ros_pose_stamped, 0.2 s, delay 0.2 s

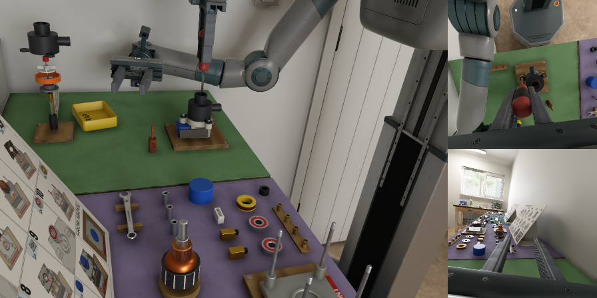R 655 -155 154, 26 97 0, 97 -26 0, 50. L 462 -223 211, 0 0 -100, 0 100 0, 29. Base. Camera 734 712 484, -31 -82 -48, -95 30 10
right_pose: {position: {x: 0.6548, y: -0.1551, z: 0.1542}, orientation: {x: -0.561, y: -0.430, z: -0.559, w: 0.433}}
right_gripper: {position: 0.0504}
left_pose: {position: {x: 0.4619, y: -0.2228, z: 0.2106}, orientation: {x: 0.001, y: 1.000, z: 0.001, w: 0.002}}
left_gripper: {position: 0.0288}
base: {forward: 0.0000, left: 0.0000, turn_left: 0.000}

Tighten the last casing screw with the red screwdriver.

right_pose: {position: {x: 0.6552, y: -0.1554, z: 0.1539}, orientation: {x: -0.561, y: -0.430, z: -0.559, w: 0.433}}
left_pose: {position: {x: 0.4605, y: -0.2236, z: 0.2045}, orientation: {x: 0.535, y: 0.845, z: -0.001, w: 0.000}}
left_gripper: {position: 0.0000}
base: {forward: 0.0001, left: -0.0001, turn_left: 0.000}
